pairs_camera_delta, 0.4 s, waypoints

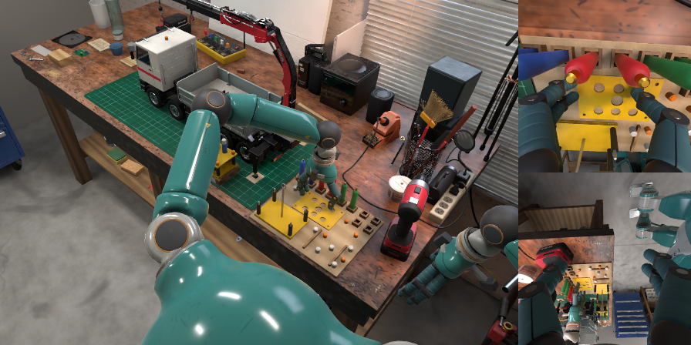R 339 213 860, -25 53 81, -67 51 -54, 110, tips 0 -64 146, 12 63 147, -12 63 147. L 171 72 1211, 0 72 70, 75 46 -47, 76, tips 0 47 145, 12 -46 147, -12 -46 147. Base. Camera 1735, 0 -73 -69

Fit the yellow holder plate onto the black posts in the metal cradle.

R: position x=+1 y=+0 z=+1 grip=+1 thumb thumb_x=+0 thumb_y=+0 thumb_z=+0 index index_x=+0 index_y=-1 index_z=+1 middle middle_x=+0 middle_y=-1 middle_z=+1 | L: position x=+0 y=+3 z=+3 grip=-1 thumb thumb_x=+0 thumb_y=+0 thumb_z=+0 index index_x=+0 index_y=+1 index_z=+0 middle middle_x=+0 middle_y=+1 middle_z=+0 | base forward=+0 left=+0 turn_left=+0.0
